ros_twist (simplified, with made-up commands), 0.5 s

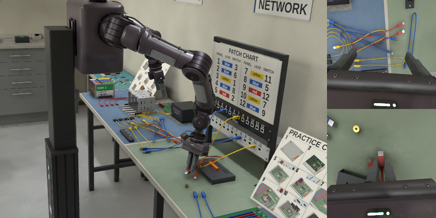R 388 -261 40, -23 -9 -97, -36 93 0, 13. L 445 198 257, 25 -5 -97, -18 -98 0, 110. Base. Camera -387 -1567 805, 41 85 -31, 91 -42 4

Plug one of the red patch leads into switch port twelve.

right_twist: {linear: {x: -0.018, y: -0.044, z: 0.072}, angular: {x: -0.03, y: 0.06, z: -0.51}}
right_gripper: {position: 0.000}
left_twist: {linear: {x: 0.000, y: 0.000, z: 0.000}, angular: {x: 0.00, y: 0.00, z: 0.00}}
left_gripper: {position: 0.110}
cmd_vel: {linear: {x: 0.000, y: 0.000}, angular: {z: 0.000}}
